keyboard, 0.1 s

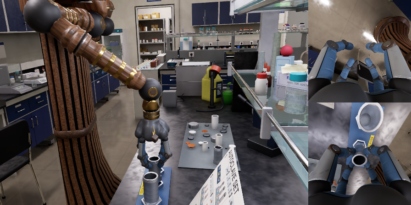R -22 486 877, 0 100 0, -77 0 64, 38, tips 0 -29 178, 29 0 178, -1 29 178, -29 0 178. L -484 322 2149, 0 100 0, 92 0 -38, 60, tips 0 40 179, 39 0 178, 0 -39 178, -39 0 178. Base. Camera 606, -1 27 96, 100 4 0

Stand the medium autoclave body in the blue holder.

R> f3 x15 L> x1
